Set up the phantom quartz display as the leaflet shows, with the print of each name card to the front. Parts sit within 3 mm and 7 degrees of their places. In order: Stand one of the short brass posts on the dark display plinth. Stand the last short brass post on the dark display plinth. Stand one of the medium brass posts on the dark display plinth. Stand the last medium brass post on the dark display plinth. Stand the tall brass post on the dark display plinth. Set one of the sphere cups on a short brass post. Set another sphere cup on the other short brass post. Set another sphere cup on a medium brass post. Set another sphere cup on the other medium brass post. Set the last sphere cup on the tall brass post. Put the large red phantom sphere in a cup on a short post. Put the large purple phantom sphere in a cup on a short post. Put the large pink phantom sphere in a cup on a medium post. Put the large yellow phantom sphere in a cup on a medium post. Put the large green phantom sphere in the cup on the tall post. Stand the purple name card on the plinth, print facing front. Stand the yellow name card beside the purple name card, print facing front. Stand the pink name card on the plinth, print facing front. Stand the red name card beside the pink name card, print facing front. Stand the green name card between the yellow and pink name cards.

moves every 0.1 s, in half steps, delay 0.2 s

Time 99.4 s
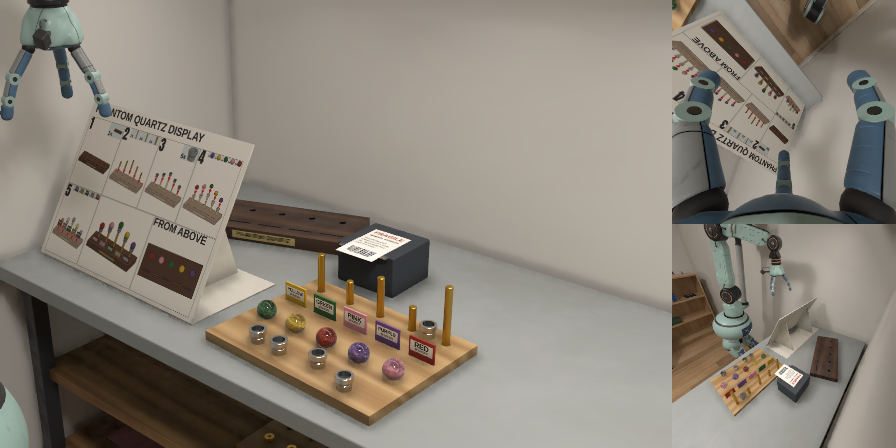C522 R395585588500600500407500536142t500418647i571541647m429541647e377503506

hold
R500494500
R500482500e500482500
R500464500e500464500
R501452503e500456500
R501448503500500500500e499458497
R500450500e499458497
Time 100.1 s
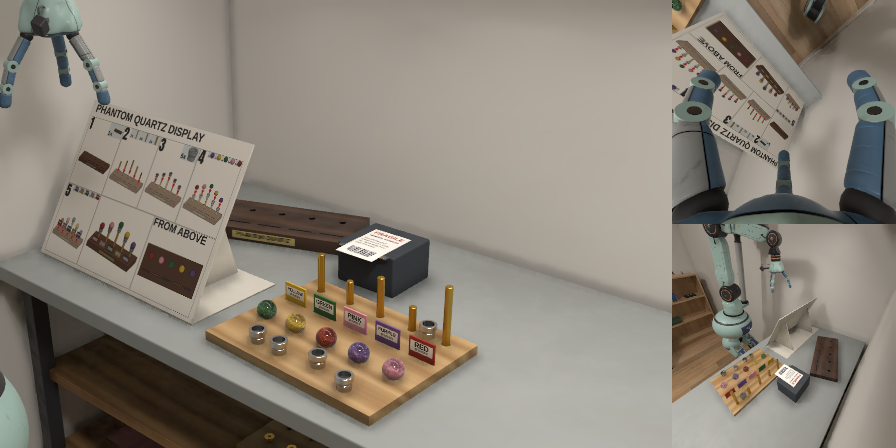C522 R395579588500600500407500536142t500418647i571541647m429541647e377500506

R500456500e500456500
R500462500e499454502
R500472500e501454503
Re500464504
hold
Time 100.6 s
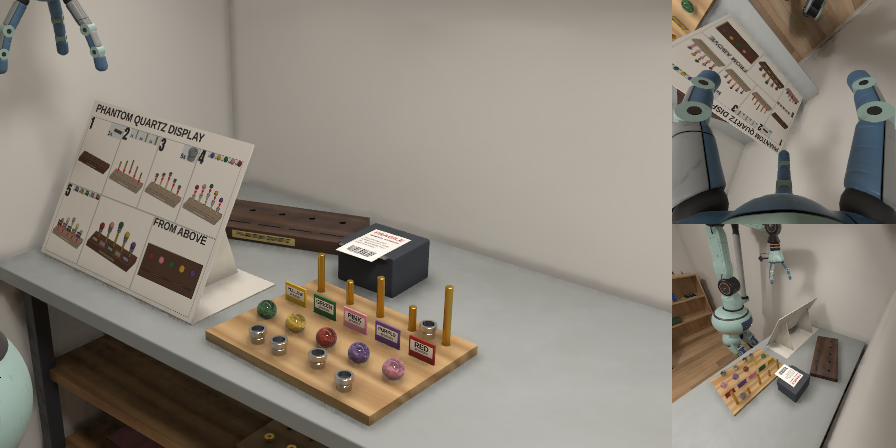C522 R395567588500600500407500536142t500418647i571541647m429541647e377488506

R499500497
hold
hold
hold
B505499494
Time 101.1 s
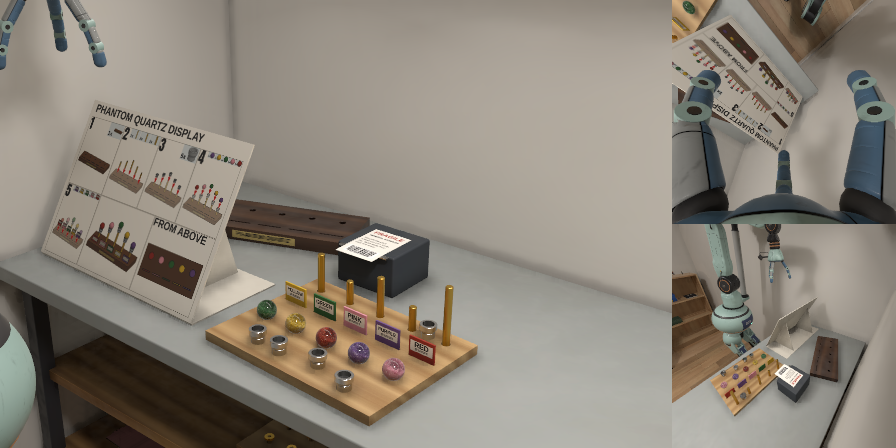C522 R395566587500600500407500536142t500418647i571541647m429541647e377483506

R500500500 B515495479
B526491462
B536487448
B542485440
B544484437
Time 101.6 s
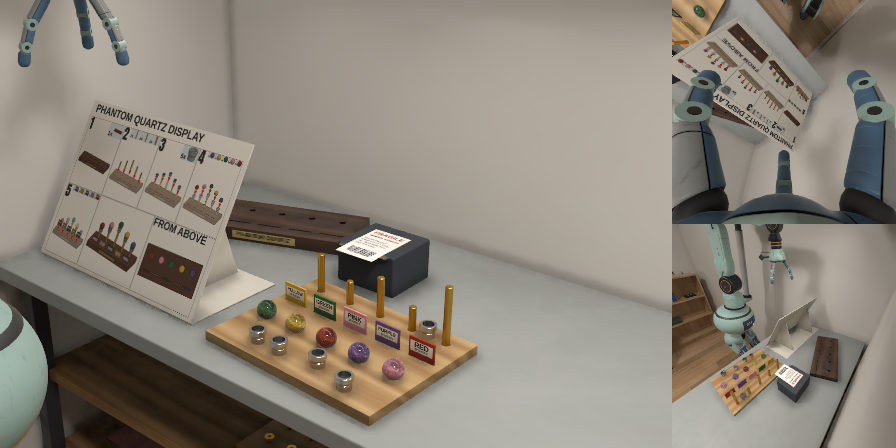C522 R407566592500600500410500544142t500418647i571541647m429541647e381483511

B540486442
B532488453
B521492469
B509497486
hold
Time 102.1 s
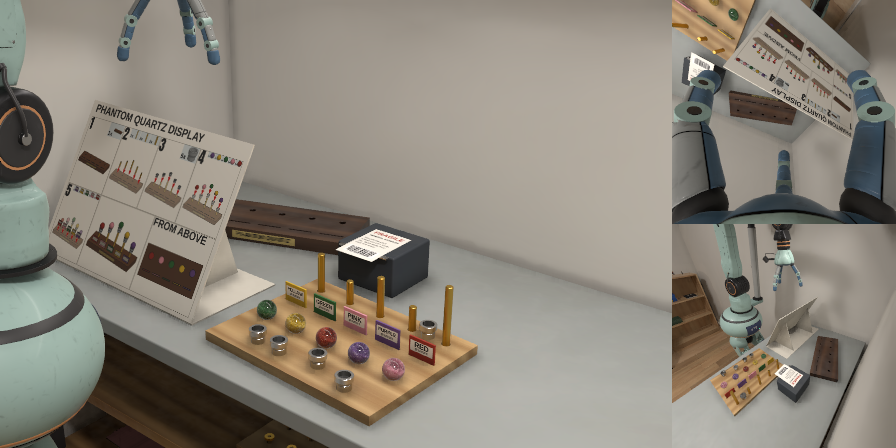C522 R441567600499600500421500561142t500418647i571541647m429541647e399483526

hold
hold
hold
hold
hold
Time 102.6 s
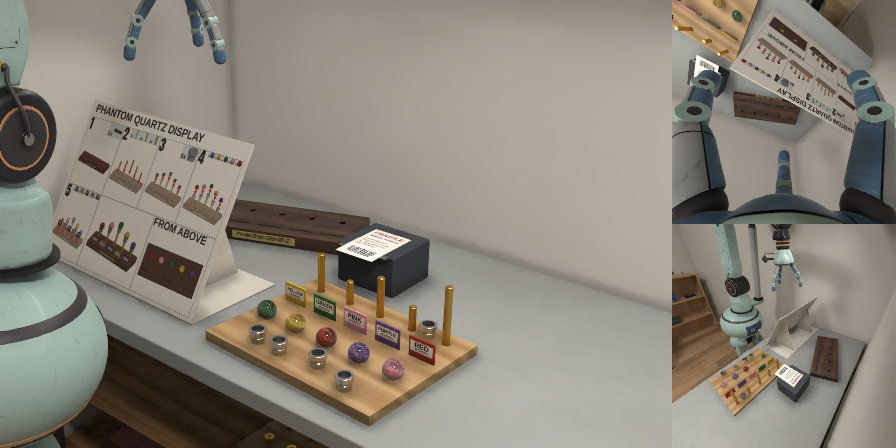C522 R442566599500600500422500562142t500418647i571541647m429541647e400483527

hold
R513504500500502500500t500511500i491495500m509495500
R531510499500506500500t500512500i490494500m510494500
R547528498500514500500t500511499i491495499m509495499
R559548497500522500500t500507499i491495499m509495499
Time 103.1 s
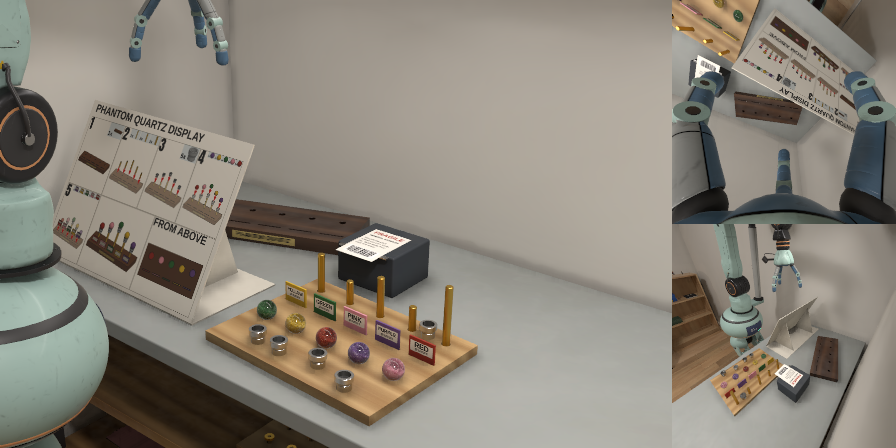C522 R444567600500600500423500563135t500425647i565538647m435538647e401483528

R568560497500530500500t500506500i490495500m510494500
R572566499501534498500t500505500i489494500m511494500
R570564498501536498500t500506500i489494500m511494500
R563558494499538497500t500507500i490494500m510494500
R560558491499538497500t500508500i490494500m510494500
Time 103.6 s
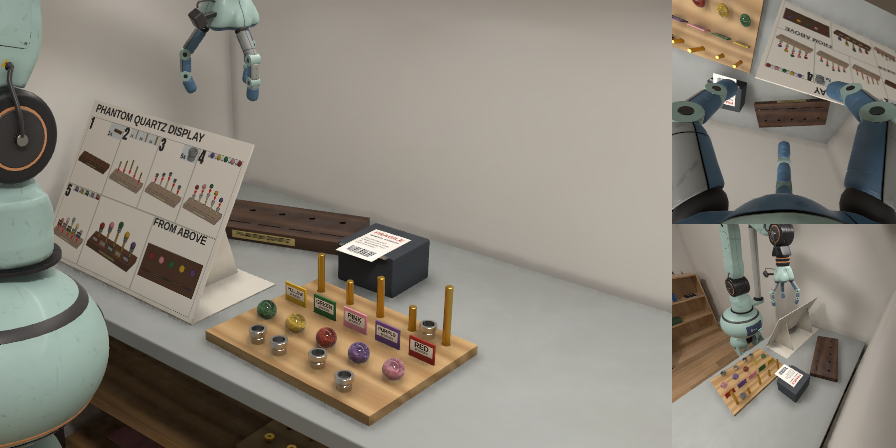C522 R461581599499600500441499581103t500437647i550529647m450529647e409485538

R554556488501536498500t500508500i490494500m510494500
R553554486501538498500t500509500i490494500m510494500
R552552483500538500500t500509500i490494500m510494500
R549550481500536500500t500511500i490494500m510494500
R548552478501538498500t500512500i490494500m511494500
